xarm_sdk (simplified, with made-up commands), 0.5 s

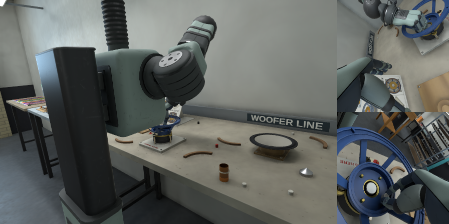R 316 119 75, -4 3 -100, -70 71 5, 1, tips 15 30 105, 15 48 106, 5 38 53, -8 37 47. L 411 320 173, 1 0 -100, -34 94 -1, 81, tips 13 18 100, 17 -93 103, 3 -97 101, -11 -97 98. Base. Camera -290 -513 351, 70 67 -23, 68 -73 -7
right.set_servo_cartesian([316.5, 119.4, 74.7, 177.2, -0.1, -135.2])
right.set_gripper_position(9)
right.move_thumb(14.8, 29.6, 104.6)
right.move_index(15.2, 48.3, 105.8)
right.move_middle(5.4, 37.8, 52.9)
right.move_ring(-8.4, 36.6, 46.8)
left.set_servo_cartesian([411.2, 320.4, 172.8, -179.6, 0.6, -160.0])
left.set_gripper_position(850)
left.move_thumb(12.7, 17.6, 99.8)
left.move_index(17.2, -93.1, 102.5)
left.move_middle(3.1, -96.9, 101.4)
left.move_ring(-10.6, -97.1, 98.4)
base.move(0.0, 0.0, 0.0)

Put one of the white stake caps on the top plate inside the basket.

right.set_servo_cartesian([316.9, 119.9, 70.1, 177.1, 0.0, -135.2])
right.set_gripper_position(0)
right.move_thumb(16.7, 44.6, 98.7)
right.move_index(16.3, 32.8, 99.5)
right.move_middle(5.4, 37.8, 52.8)
right.move_ring(-8.3, 36.7, 46.9)
left.set_servo_cartesian([411.2, 320.5, 172.8, -179.6, 0.6, -160.0])
left.move_thumb(12.2, 17.1, 100.0)
left.move_index(18.1, -96.5, 100.2)
left.move_middle(3.2, -96.3, 101.0)
left.move_ring(-10.6, -97.7, 98.1)
